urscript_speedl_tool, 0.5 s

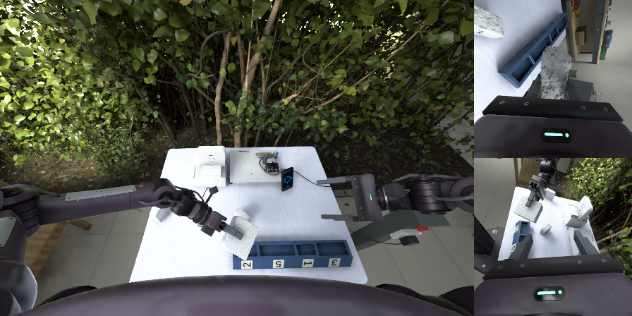R 246 458 214, -82 53 21, 0 -37 93, 84. L -4 622 161, 79 51 -33, 40 -84 -36, 38. Base. Camera 804, 0 78 62, 100 0 0

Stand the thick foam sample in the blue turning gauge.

speedl(in_tool([-0.023, -0.062, 0.017, -0.28, 0.35, -0.78]), a=5) # right
rq_move(60) # right
speedl(in_tool([0.114, 0.166, 0.065, -0.88, 0.10, -0.83]), a=5) # left
rq_move(184) # left
set_base([0.000, 0.000, 0.000])
